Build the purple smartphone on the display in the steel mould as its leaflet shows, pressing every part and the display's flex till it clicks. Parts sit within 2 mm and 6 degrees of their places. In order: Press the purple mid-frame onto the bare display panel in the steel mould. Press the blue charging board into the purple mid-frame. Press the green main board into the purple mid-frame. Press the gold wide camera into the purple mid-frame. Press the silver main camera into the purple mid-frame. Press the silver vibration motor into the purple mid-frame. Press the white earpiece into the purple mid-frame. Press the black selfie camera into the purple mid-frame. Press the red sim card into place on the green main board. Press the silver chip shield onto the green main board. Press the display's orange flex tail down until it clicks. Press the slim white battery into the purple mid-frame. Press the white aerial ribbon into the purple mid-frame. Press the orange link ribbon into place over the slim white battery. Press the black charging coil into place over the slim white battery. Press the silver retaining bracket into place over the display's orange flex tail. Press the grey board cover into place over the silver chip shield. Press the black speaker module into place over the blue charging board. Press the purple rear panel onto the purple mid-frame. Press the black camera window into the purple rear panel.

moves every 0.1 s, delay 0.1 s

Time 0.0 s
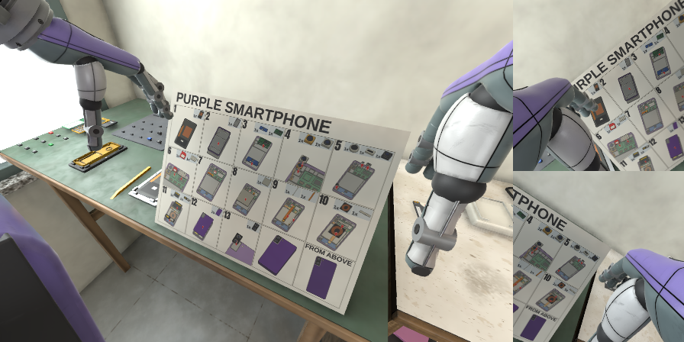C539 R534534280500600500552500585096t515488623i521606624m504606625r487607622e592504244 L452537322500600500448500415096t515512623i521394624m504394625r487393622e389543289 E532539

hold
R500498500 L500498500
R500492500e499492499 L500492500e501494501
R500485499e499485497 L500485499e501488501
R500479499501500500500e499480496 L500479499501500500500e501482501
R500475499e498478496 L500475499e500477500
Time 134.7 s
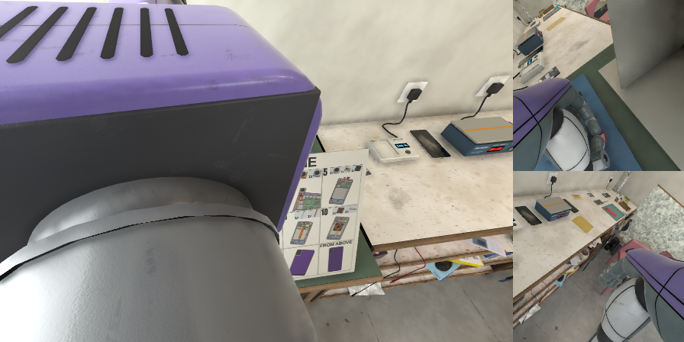C549 R575533254500600500594500534096t515488623i521606624m504606625r487607622e588504182 L515632341501600494400501497000t518463605i519446607m507457572r490460564e460517349 E570550

Lm499500502
hold
Lm500500501
L500500500500501500500t500504500i499496500
L500500500500503502500t500506500i499494500
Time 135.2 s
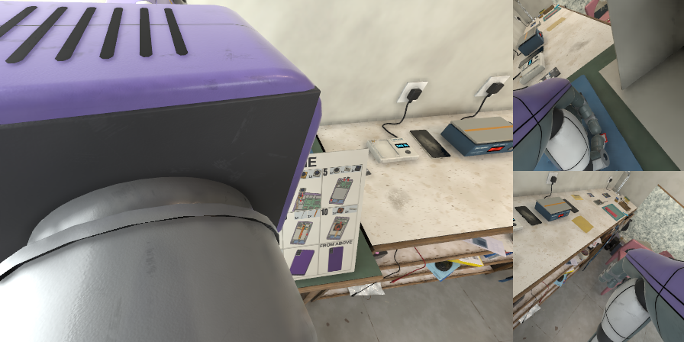C549 R575533254500600500594500534096t515488623i521606624m504606625r487607622e588504182 L515631341501600495400501497000t518462606i519444608m506456573r490460566e460517349 E570550

L500500500500504503500
L500501500
L500502500
L500503499
L500502500
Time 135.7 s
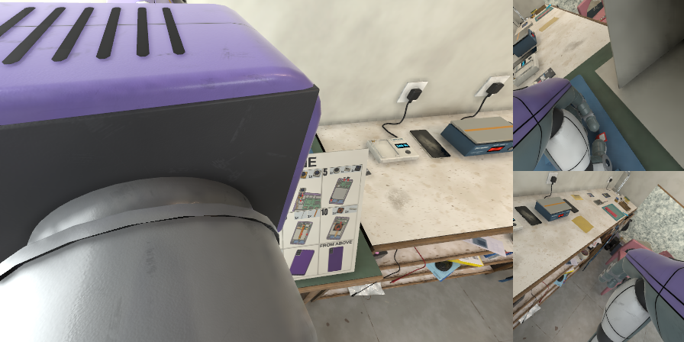C550 R574534254500600500594500534096t515488623i521606624m504606625r487607622e588505182 L514632340498600495400498501005t518468606i518438608m506457574r490460566e458518348 E570550

L500501500
L500501500
hold
hold
Lt500496500i500504500
Lt500495500i500505500
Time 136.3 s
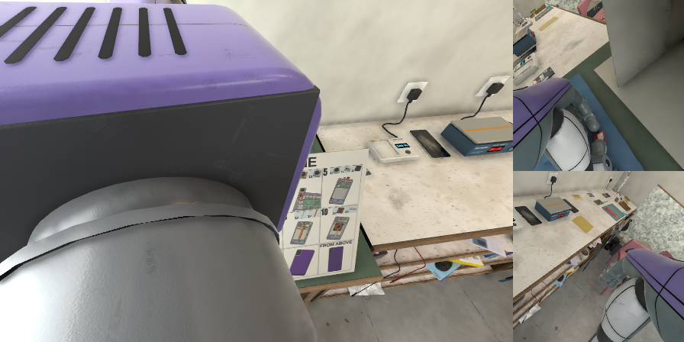C549 R575533254500600500594500534096t515488623i521606624m504606625r487607622e588504182 L515633341498600495400498501005t518468606i518438608m506457574r490460566e460518349 E570550

hold
hold
Lt500502500i500502499
Lt500501499m500500498r500500498
Lt500500499i500503498m500500497r500500497
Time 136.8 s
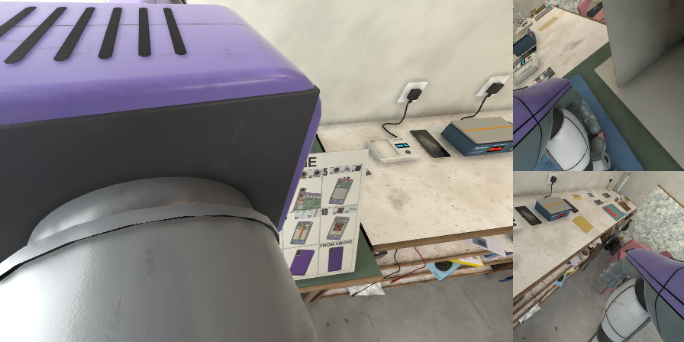C549 R575533254500600500594500534096t515488623i521606624m504606625r487607622e588504182 L515632341498600495400498501000t518464606i518442608m506457574r490460566e460518349 E570550

Lm500500497
Li500502499m500500497r500500497
hold
Lr500499498
Lt500498499
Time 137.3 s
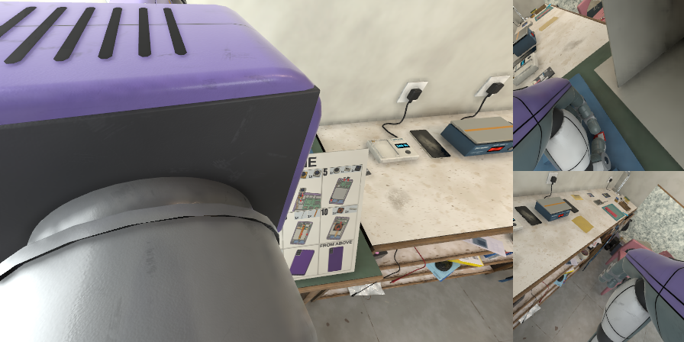C549 R575533254500600500594500534096t515488623i521606624m504606625r487607622e588504182 L515633341498600495400498501000t517465606i519443607m506457569r490459562e460518349 E570550

L500499500
L500497500
L500494500
L500491500
L500489500
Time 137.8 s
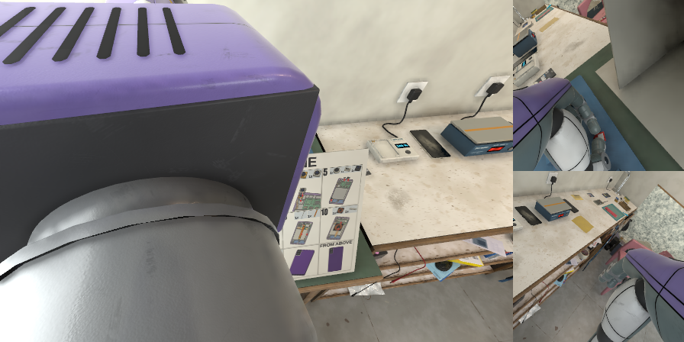C549 R575533254500600500594500534096t515488623i521606624m504606625r487607622e588504182 L515631341498600495400498501000t517465606i519443607m506457569r490459561e460516349 E570550

L500489500
hold
L500499499
hold
hold
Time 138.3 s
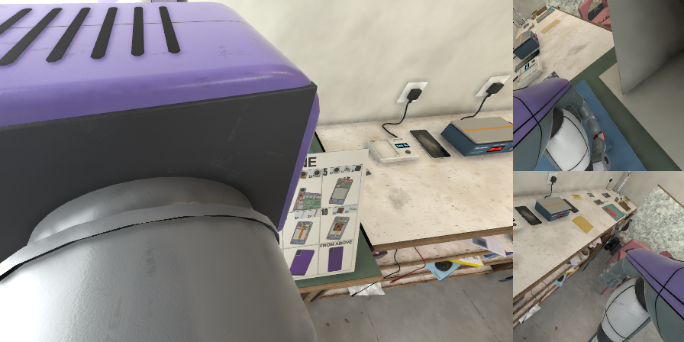C549 R575533254500600500594500534096t515488623i521606624m504606625r487607622e588504182 L515627341498600495400498501000t517465606i519443607m506457569r490459561e460512348 E570550

L495491499
L487483497500499500500
L472485494500498501500
L456492491500497501500
L449497490500496501500
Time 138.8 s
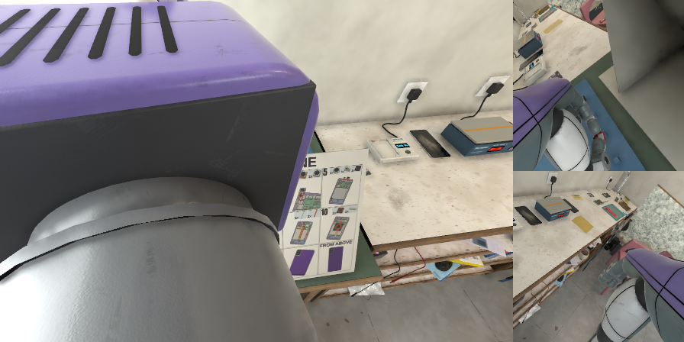C550 R574534254500600500594500534096t515488623i521606624m504606625r487607622e588505182 L505622338498600495400497499000t517465606i519443607m506457569r490459561e459505345 E570550

L447499490500496502500
L448500490500497502500
L448501489500497502500
L448501489500496502500
L449501489500496502500
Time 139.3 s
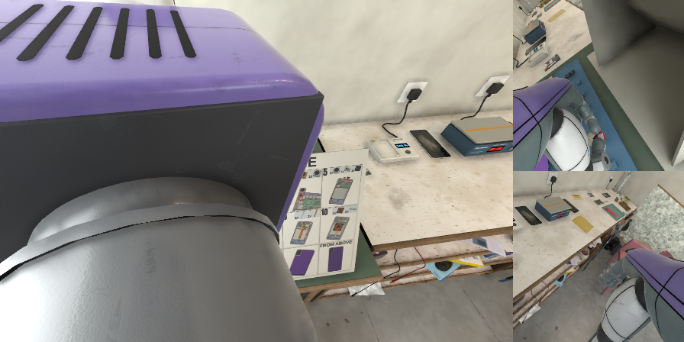C550 R574534254500600500594500534096t515488623i521606624m504606625r487607622e588505182 L476621332495600495400495491000t517465606i519443607m506457569r490459561e459500343 E570550

L448501486499496502500
L449501484499496502500
L450500481500496502500
L452500479500497501500
L452501477500497501500
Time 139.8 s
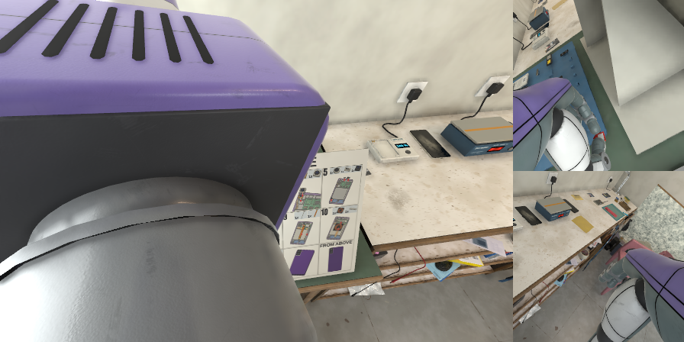C549 R575533254500600500594500534096t515488623i521606624m504606625r487607622e588504182 L449621324493600494402493484000t517465606i519443607m506457569r490459561e458507346 E570550

L453504477500496502500
L457512479500496502500
L465519482500497502500
L480520489500498502500
L493517497
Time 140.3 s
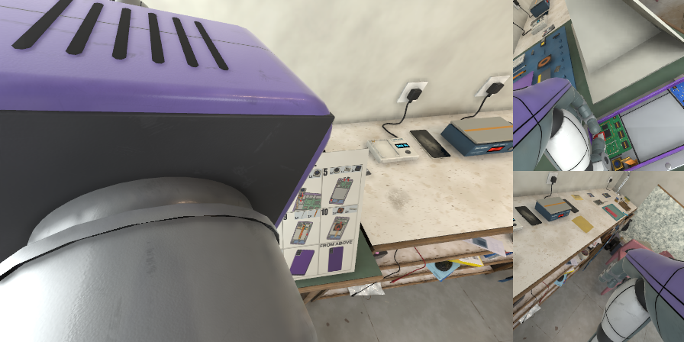C549 R575533254500600500594500534096t515488623i521606624m504606625r487607622e588504182 L426627313492599493403491478000t517465606i519443607m506457569r490459561e451529347 E570550

L499510500500499501500
L501503500
hold
hold
L500501500500501499500
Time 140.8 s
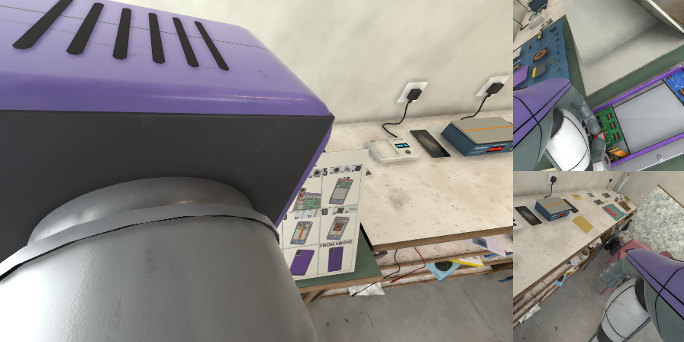C549 R575533254500600500594500534096t515488623i521606624m504606625r487607622e588504182 L426630313491599493403490477000t517465606i519443607m506457569r490459561e450534346 E570550

L501502500500501498500
L500503500
L500503500500500499500i500501500
Lt500499500
Lt500501500i500499500
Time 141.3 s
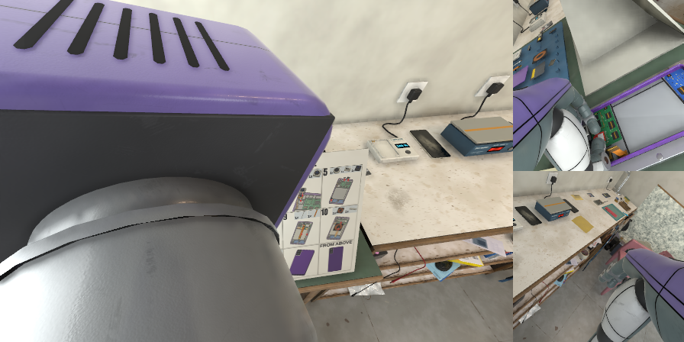C549 R575533254500600500594500534096t515488623i521606624m504606625r487607622e588504182 L426631313493600493403492478000t517465606i519443608m506457569r490459561e450536346 E570550

Lt500502500
Lt500503500i500497500
Lt500501500i499497500m500500501r500500501
Li499497500m500500502r500501503
Lr500501504
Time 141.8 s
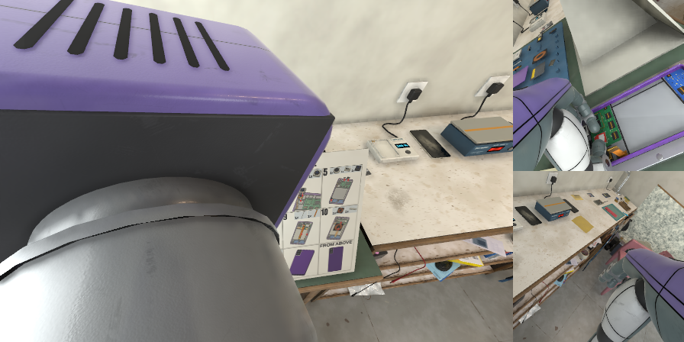C549 R575533254500600500594500534096t515488623i521606624m504606625r487607622e588504182 L426631313493600493403492478004t517467606i518440608m506457570r490459562e450536346 E570550

Li500499500m500500502
Lm500500502r500500502
Lm500500502
Lm500500502
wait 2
L500499500
L500498500t500498500i500503500
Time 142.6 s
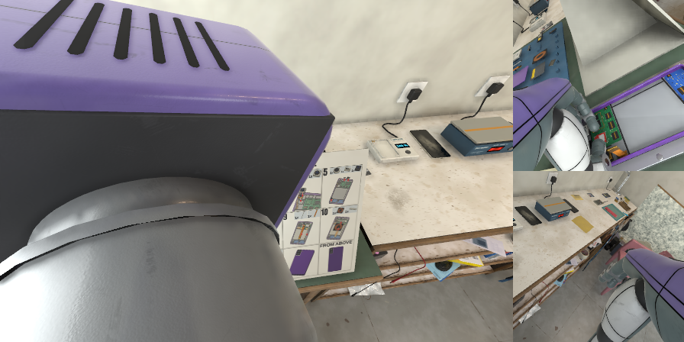C549 R575533254500600500594500534096t515488623i521606624m504606625r487607622e588504182 L426631313493600493403492478004t517467606i518439608m506457574r490459566e450536346 E570550

L499498500498503499500t500496500i500505500
L499499500497506498500
L499500500498504499500t500499500i500501500
L500501500t500500499i500502499
Lt500501500i500501500
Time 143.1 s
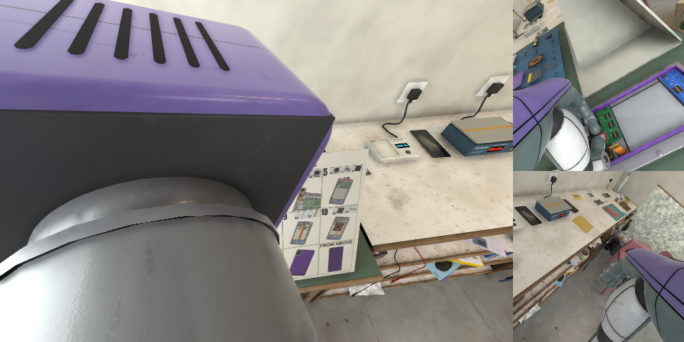C549 R575533254500600500594500534096t515488623i521606624m504606625r487607622e588504182 L426631313494599491402493483000t517464606i518443608m506457574r490459566e450535346 E570550

L500501500t500501500
L500502500t501498499i501504498m500500499r500500499
Lt500500501i500501500m500499501r500500501
L500501500500496500500t500497499i500503499m500499500r500500499
L500500500500493500500t500499501i500498501m500500501r500500501
L500500500500494500500
